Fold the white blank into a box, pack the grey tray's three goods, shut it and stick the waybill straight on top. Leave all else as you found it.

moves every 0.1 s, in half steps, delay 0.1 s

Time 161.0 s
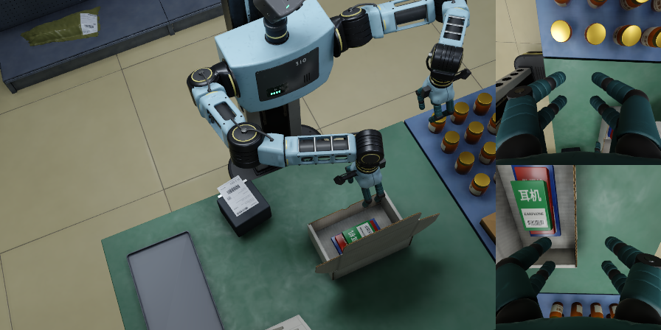C560 R542865434500600500462500592067t519459631i519541631m481541631r481459631e466812443 L594848486500600500539500408032t518524631i519476631m481476631r481525631e611817556

hold
hold
hold
hold
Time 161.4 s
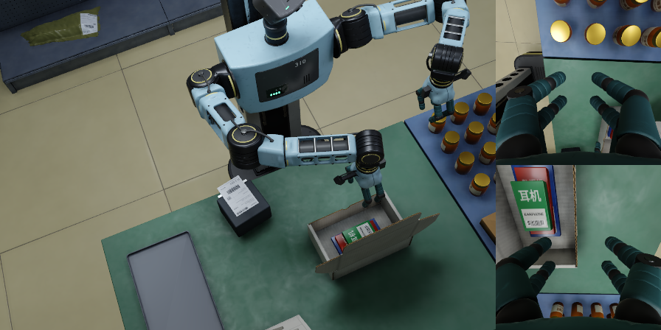C560 R542864435500600500462500592067t519459631i519541631m481541631r481459631e466811443 L594848486500600499539499408032t518524631i519476631m481476631r481525631e611817557

R486452476507498492500t500507500i500494500m500494500r500506500 L486484453497504513500t500501500i500498500m500499500r500501500
R474402455514498484500t500513500i500488500m500488500r500512500 L477470411494506523500
R465364437517498476500i500488500m500488500r500512500 L469458377489508532500
R460354428520496472500t500510500i500488500m500488500r500512500 L465456366485508534500m500499500
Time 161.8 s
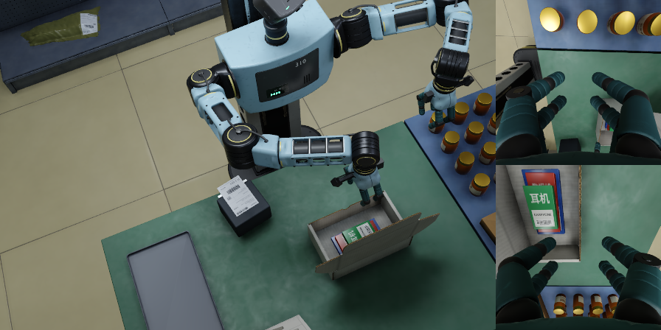C560 R540855431505600504461498592052t519467631i519535631m481535631r481465631e463810442 L592845477492600498537501407034t518525631i519475631m481475631r481525631e611815552

R460352428516496470500t500503500i500495500m500495500r500505500 L464456364484508535500
R459352431515496466500t500503500i500496500m500496500r500504500 L464456364481506534500
R460352433510496462500t500502500i500496499m500496499r500504499 L464454364476506532500
R457356430507496459500t500506499i500491498m500491498r500509498 L464454364473504531500e463484402
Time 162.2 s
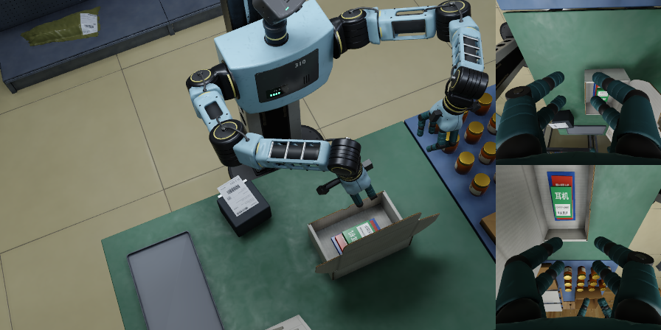C560 R535833420520597514459496591039t519473631i519528631m481528631r481472631e457804442 L587839457474596492533501406034t518525631i519474631m481475631r481525631e608810534

R455380422502496459500t500501500i500497500m500497500r500503500 L463454365470502530500e459488407
R451416413499498458500t500504499i500493499m500493499r500507499 L463456365469500528500e452492406
R443474397496500455500t500498501i500503501m500503501r500497501 L464456364467498527500e445496407
R436526382491500453500 L464456362466496526500
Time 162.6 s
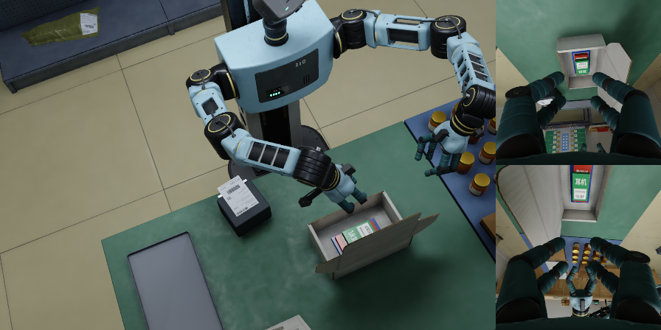C560 R528811405545588517457504590028t519477630i519521630m481521630r481479630e456798444 L581830431456587477532492406035t518525631i519474631m481475631r481525631e602808518

R429560370486502453500m500505501 L462456363464494522500
R431568373484502454500 L463460371465494519500
R451550413487504469500 L474472410474494515500
R472528456 L486484453484496508500
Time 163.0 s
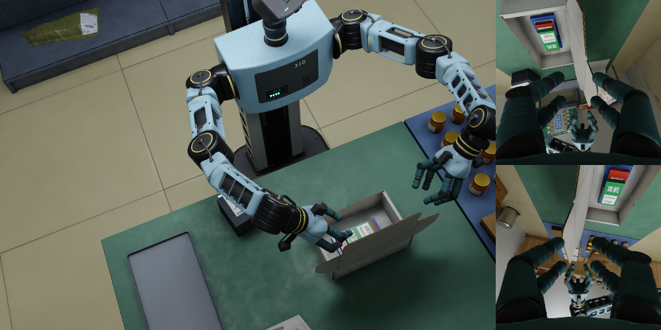C560 R518820383567574512461521589034t519475631i519525631m481525631r481475631e444807437 L575823408446575461535479409035t518525631i519474631m481475631r481525631e590807502

hold
R499500503499500498500
hold
hold
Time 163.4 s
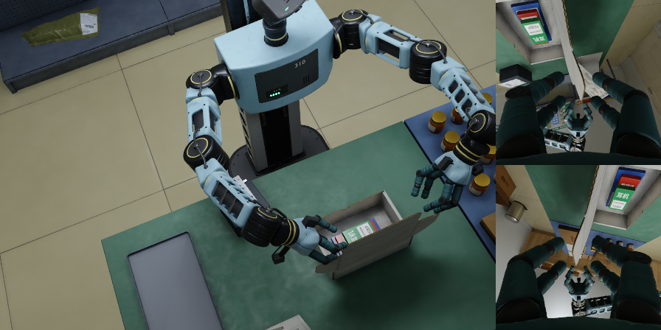C560 R516822379570571509463525589034t519475631i519525631m481525631r481475631e441810436 L574822404445571457537475411035t518525631i519474631m481475631r481525631e585807498

hold
hold
hold
L498498505
R502500508 L498496505
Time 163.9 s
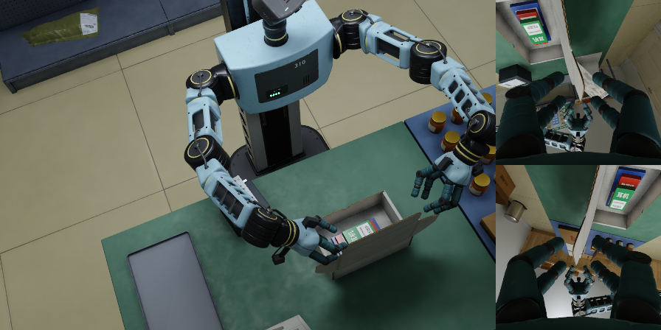C560 R516822379570571510462525589034t519475631i519525631m481525631r481475631e441810436 L574822404445571457537475411035t518525631i519474631m481475631r481525631e586807498

hold
hold
hold
L498500505
hold
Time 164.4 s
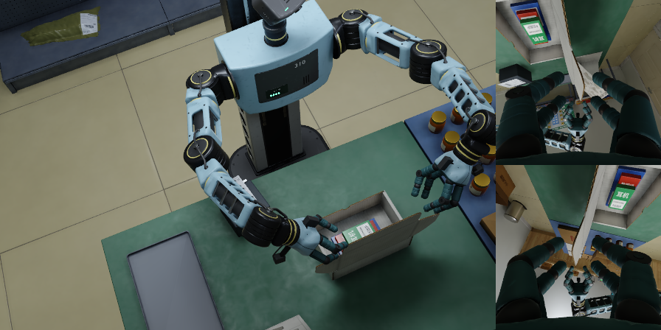C560 R516822380570571510462525589034t519475631i519525631m481525631r481475631e441810436 L574821404445571457537475411035t518525631i519474631m481475631r481525631e585807498

hold
R513516503502498495500t500502500i500498500m500498500r500502500 L488516495498500505500t500498500i500503500m500503500r500497500
R528534502505498491500t500505498i500493498m500492498r500507498 L478534482496502511500t500494498i500511497m500510497r500490497
R539546503507496488500t500501500i500498500m500498500r500502500 L468546476496504515500t500498499i500504499m500504499r500497499
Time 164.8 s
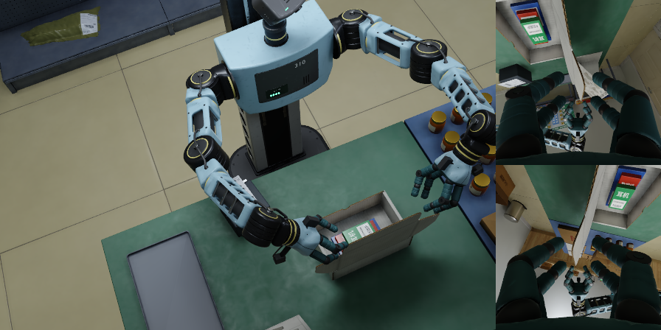C560 R517822380570570510462525589034t519475631i519525631m481525631r481475631e441811436 L574822404444571457538475411034t518525631i519475631m481475631r481525631e586808498

R543550506508496485500t500504499i500494499m500493499r500506499 L463550474495504518500t500493498i500512497m500511497r500489497
R544548512507496483500t500500501i500500501m500500501r500500501 L458550478495504518500t500500501i500502500m500501500r500499500
R540544518507496483500t500504499i500494499m500494499r500506499 L456546484495504516500t500495499i500509498m500508498r500491498
R528530515t500501500i500499500m500499500r500501500 L467530492495502512500t500502502i500494502m500495502r500505502
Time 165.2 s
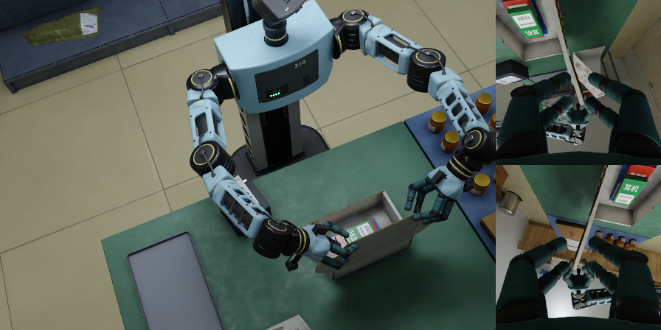C560 R524830380575564515462524589025t519479630i519520630m481520630r481480630e444816435 L568830399437564457538477410019t518519629i519484629m481484629r481517629e585813495

Rt500500501i500502501m500502501r500498501 Lt500502501r500505502
R504504507 Li500493502
Ri500503501m500503501r500497501
hold
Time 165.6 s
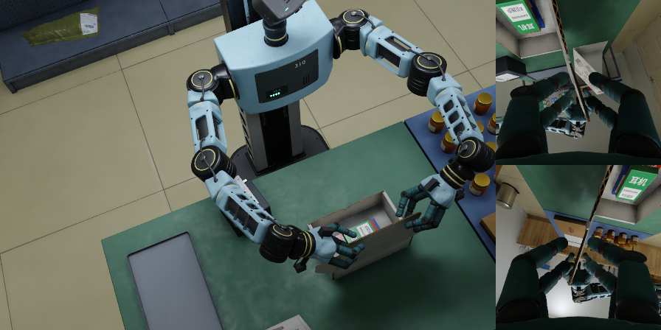C560 R528834382578560517462524589025t519479631i519520631m481520631r481480631e444820435 L564834397433560456538476411025t518521631i519480631m481480631r481520631e586817495

L497500504
hold
hold
R495498512t500506500i500495500m500494500r500505500 L495500512t500495500i500505500m500505500r500496500
R492500520 L492500520
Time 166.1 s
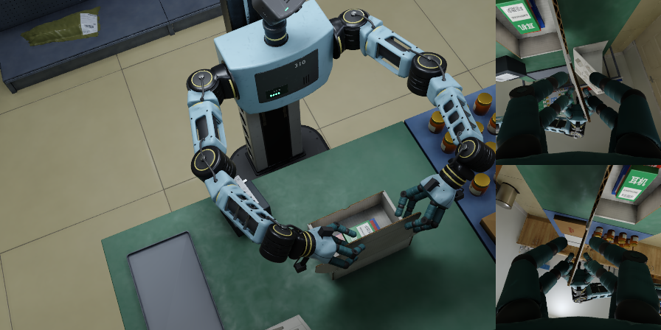C560 R528834382578560517462524590026t519479632i519521631m481521631r481479631e444820435 L564834397433560456538476411026t518521631i519479631m481479631r481521631e586817495

R492500520t500506500i500495500r500505500 L492500520i500505500r500496500
Rt500506500i500495500m500494500r500505500 Lt500495500i500505500m500505500r500496500
Rt500506500i500495500m500494500r500505500 Lt500495500i500505500m500505500r500495500
Rt500506500i500495500m500494500r500506500 Lt500495500i500505500
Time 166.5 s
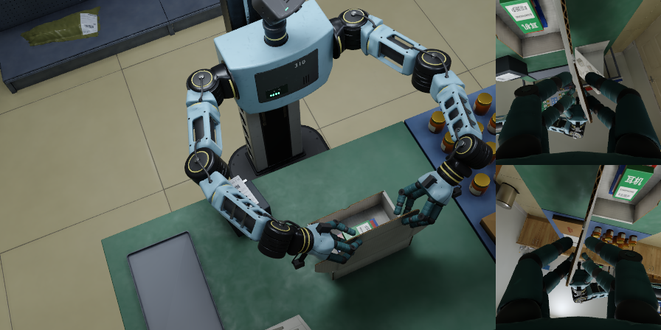C560 R527834384578560517462524590012t519487632i519515631m481514631r481484631e439821434 L563834399434560456538476411014t518515631i519485631m481485631r481517631e589818498

Rt500506500i500495500m500494500r500506500 Lt500495500i500505500m500505500r500495500
Rt500506500i500499500m500494500r500501500 Lt500495500i500505500m500505500r500495500
Rm500494500 Lt500495500i500500499r500499500
Rt500503498i500494498m500496498r500506498 Lt500495500i500499500m500505500r500501500
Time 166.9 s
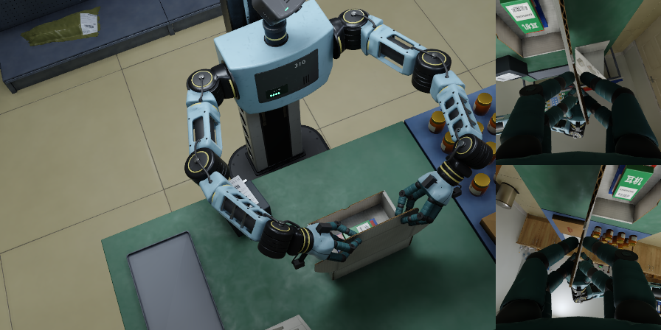C560 R527834384578560517462524590002t519494632i519513632m481507631r481487632e439821434 L563834399433560456538476411004t518509631i519489632m481490631r481513631e589818498

Rt500505496i500488495m500492495r500512495 Lt500496500i500499499m500505500
Rt500508494i500483492m500488492r500518492 Lt500499499i500503499m500501499r500497499
Ri500483492m500488493 Lt500496498i500510497m500506497r500490497
Lt500493496i500515494m500511494r500485494
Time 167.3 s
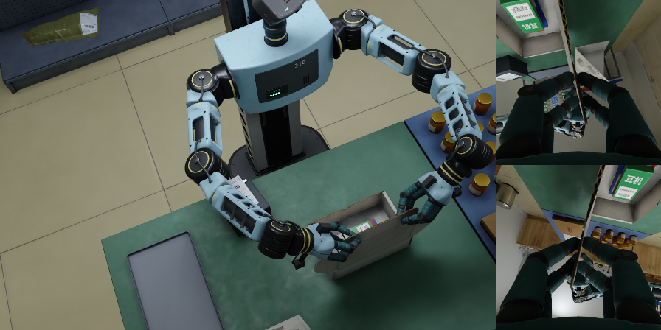C560 R527835384578560517462523590000t519496629i519511631m481504629r481490631e439821434 L563834399433560456538476411002t518506631i519488631m481494631r481513631e589818498

R496498502t500507497r500515493 Lt500491496i500517493m500513493r500484493
Ri500485493 Lt500492496
Li500515493
hold
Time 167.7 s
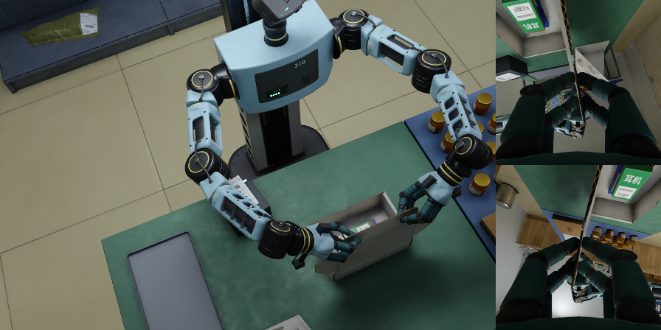C560 R527835384578560517462523590000t519496630i519510631m481504629r481490631e440821434 L563834399433560456538477411000t518505630i519490631m481496629r481510631e589818498

Lm500511494
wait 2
R494504510475500490500 L498504510474500488500
R492512515450500480500 L495512518449500478500
R489518519430500472500 L493518521430502472500
R492524515424498468500 L495524518425502470500
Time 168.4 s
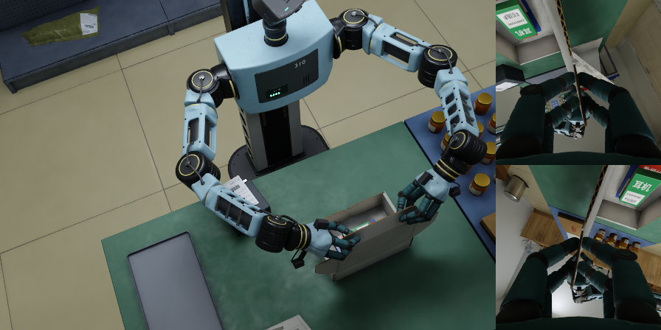C560 R527835385582556508465540584000t519496630i519510630m481504629r481490631e433824434 L562835400438557446536459416000t518505630i519490631m481496629r481510631e594819503

R496528506424498468500 L499528507424502468500
R499532498424500468500 L502532499424500468500
R499534498425500470500m500490495 L502534499424500468500
R498536501423500471500i500488494 L501536502424500468500i500512494m500510495
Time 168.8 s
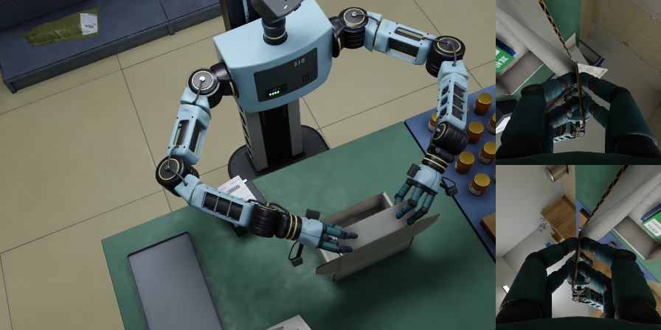C560 R526837386592538486476578557000t518494630i519508630m481504629r481490631e417834436 L562837401447538425524422443000t518506631i519492630m481496629r481510631e604827515

R498536505422500469500 L498536505424502468500
R499536507424500468500i500490495 L496536506424502468500i500509495
R499536507424500468500 L495536507425500470500
R500534504430500470500 L498534505430500470500
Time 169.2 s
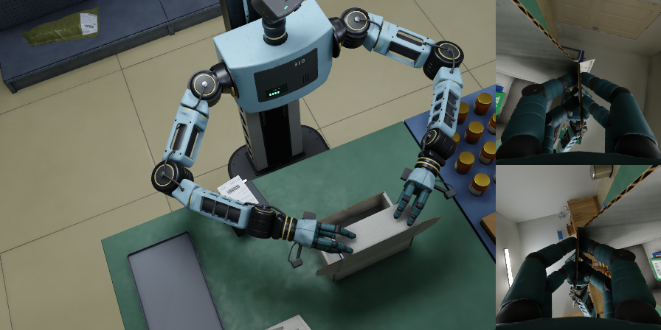C560 R526841386596511476493598517000t519493631i519507629m481505630r481490631e411846441 L562841401450511414506402483000t518507631i519493630m481496629r481510630e605840522

R498528501450502480500i500491496 L500528504450498480500
R500520500478502491500 L501520502476498492500
R501504502514500506500 L498504501514500506500t500489495i500507497r500487494
R501492502545498518500i500493497 L496492502545500520500
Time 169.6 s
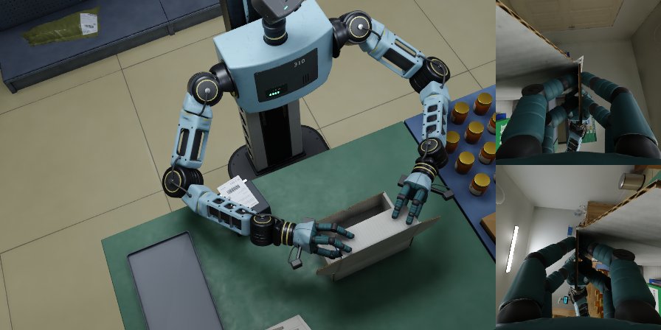C560 R526843386596494474504599490000t519492631i519506629m481505630r481491630e414862447 L562843402451494413495401510000t519508631i519494629m481495630r481509630e599859524

R499484503566498526500 L497484504567500527500
R499480503575500530500 L500480504575500530500
R498478501577502534500 L500478504578500531500
R498476501578502535500 L502478504578498533500
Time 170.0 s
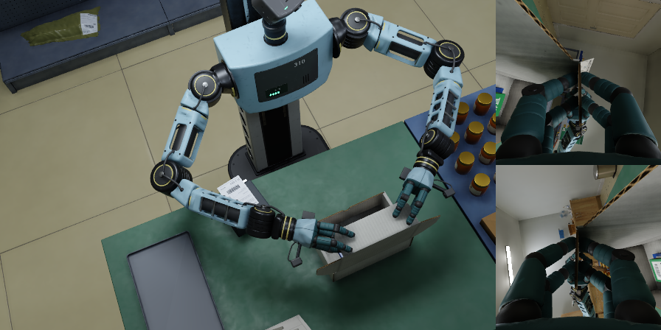C560 R526840387596516477490596525000t519492631i519506629m481505630r481491630e410847441 L561840402450517415510404475000t519508631i519494629m481495630r481509630e606840523

R498476501577500534500 L501476502578498533500
R498476501573500531500 L500476504575500530500
R497482504553500523500t500512495m500488494 L500482504554500520500
hold
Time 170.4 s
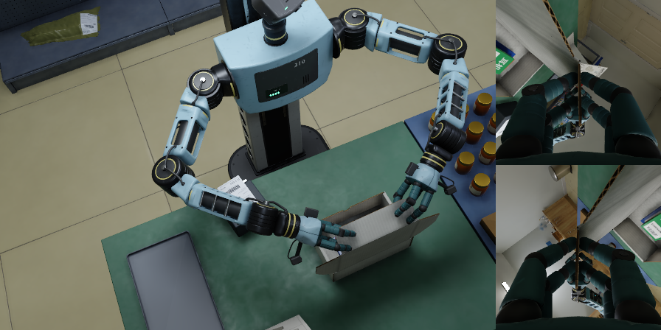C560 R526837387591541489474574562000t519493631i519507630m481506630r481492630e415834437 L561837402445541427526426438000t519507631i519493630m481495630r481509630e605827518

Lt500488494m500513493
hold
Rt500510496i500490496
hold
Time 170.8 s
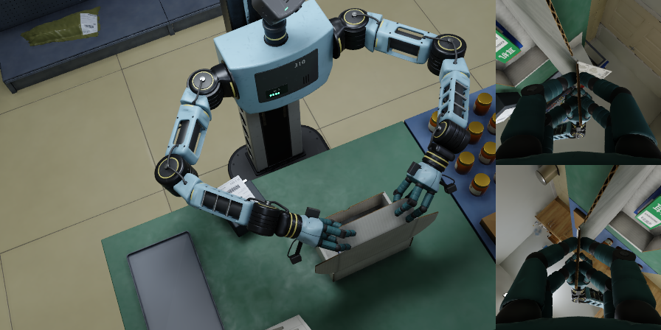C560 R525836387589545492471568568000t519494631i519508630m481506630r481492630e417831436 L561836403444546431528432432000t519506630i519492630m481495630r481509630e604824515

Rr500512494 Lt500490496m500512494r500489495
R498500501t500505498i500495498m500494497r500506497 Lt500495498i500504498m500506497r500494497
R498498501503500501500t500499500i500501500m500501500r500499500 L502498504501500502500t500501500i500499500m500499500r500501500
R497498499t500498500i500502500m500502500r500498500 L504496503504500503500t500502500i500498500m500498500r500502500
R496496500505500502500t500496500i500504500m500504500r500496500 L504496503504500503500t500504500i500496500m500496500r500504500
R481492498t500487499i500512500m500512500r500488500 L515492513504500503500t500513500i500487500m500487500r500512500
R461486497t500484499i500513500m500515500r500487500 L530486525t500514500i500487501m500485501
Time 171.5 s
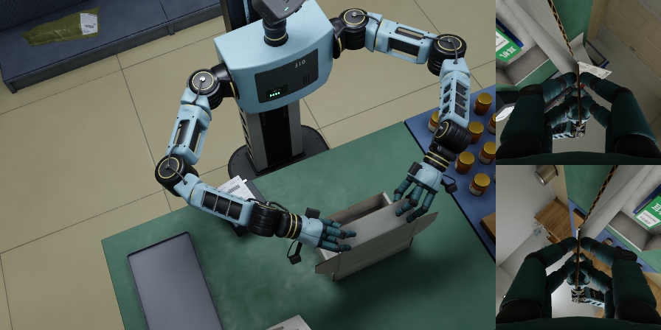C560 R525836387588546493471566569003t519491631i519510630m481508630r481489631e417830436 L562836403444547432529434431003t519509631i519490630m481492630r481511630e603824515

R440482491502504504500t500488500i500510500m500512500r500491500 L547482537504496498500t500511500i500490501m500488501e516488532
R429480488503508510500t500495500m500507500 L558480541508492494500e516480537
R435486481503520525500 L558486532521480483500t500501500
R449494474504536545500 L555494517536462469500
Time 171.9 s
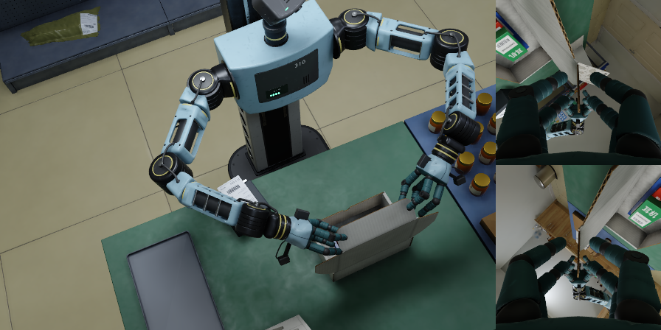C560 R519834386588547493471565570028t519477631i519522631m481521630r481478631e413829437 L567834407444548432530435430027t519522631i519479631m481479631r481521631e606822520

R462502467504552563500 L551500504547448459500
R468504462504560572500i500500501 L549504496553440454500
R478504460511554573500 L545504487559446458500
R489506459522540567500 L538506477564460467500
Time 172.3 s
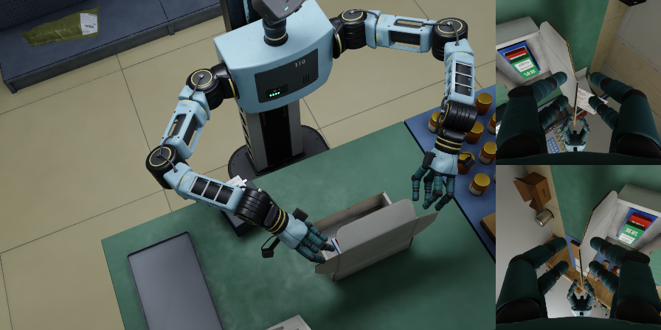C560 R509835380565572476471553579029t519477631i519523631m481523631r481478631e415819437 L578834409473572436537447424028t519522631i519478631m481478631r481522631e603811519

R498504470526526552500 L523504480555474480500
hold
L499500498
R500498504
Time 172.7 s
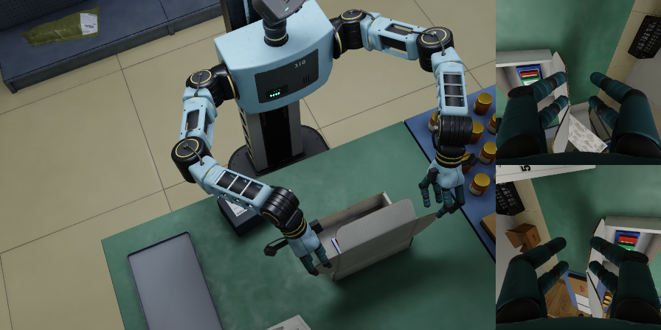C560 R507836374534591477472534590029t519477631i519523631m481523631r481478631e434810436 L584836406494591459545466417028t519522631i519478631m481478631r481522631e590803504

L495498504502500499500
hold
hold
hold
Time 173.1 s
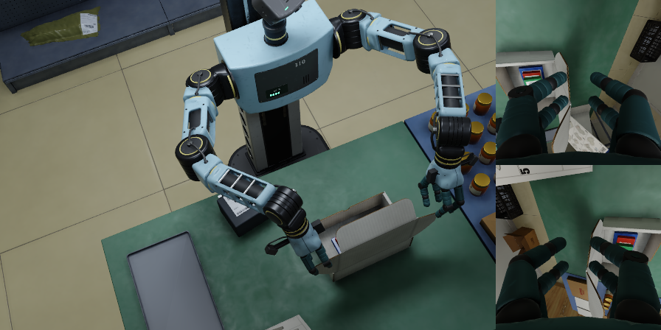C560 R507836374532592477472533590029t519477631i519523631m481523631r481478631e435809436 L584836407495592461545467417028t519522631i519478631m481478631r481522631e589803503

hold
R498502505500502500500i500498500 L497504504i500501500m500501500
R503528514498506501500t500504501i500494500m500496501r500504501 L490530507495498498500t500496500i500505500m500505500r500496500
R507558523497512499500 L483560511492496497500
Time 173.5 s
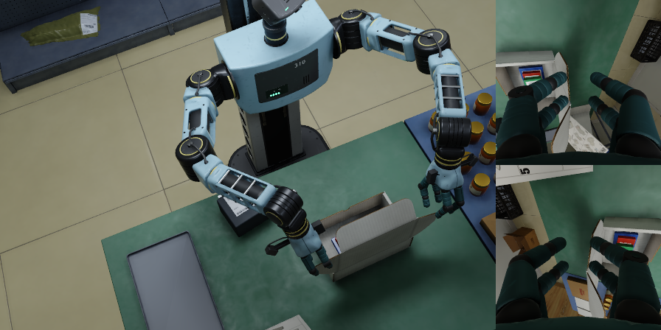C560 R507836374532592477472533590029t519477631i519522631m481523631r481478631e435809436 L583836406495592461545468417028t519522631i519478631m481478631r481522631e589803503

R513582527t500504500i500494499r500504500 L476582510492498497500t500496500i500505500m500505500
R513586522t500506500i500494500m500495500r500505500 L476584505t500496500i500505500m500505500r500496501
R512564514t500506500i500494500m500494500r500506500 L483562502t500496500i500505500m500505500r500496501
Rt500505500i500495500m500494500 Lt500496500i500505500m500505500
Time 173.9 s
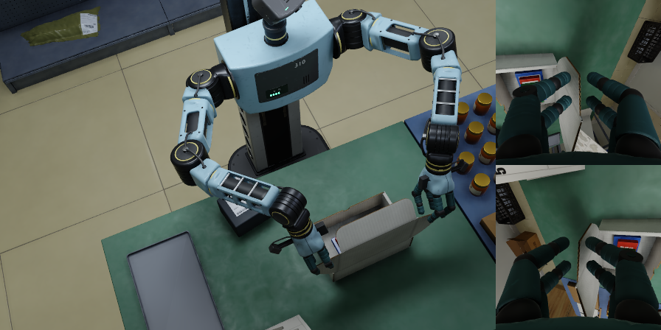C560 R509846377531591474477534591019t519481631i519517631m481519631r481482631e431814435 L581846407497591458546464419019t519518631i519483631m481483631r481519631e594807506

R502510504500500500500t500506500i500495500m500494500r500505500 Lt500496500i500505500m500505500r500495500
Rt500506500i500494500m500494500r500506500 Lt500496500i500505500m500505500r500494500
Rt500505500m500494500r500506500 Lt500496500i500505500m500505500r500494500
Rt500506500i500495500m500494500r500506500 L499500503t500495500i500505500m500505500r500494500
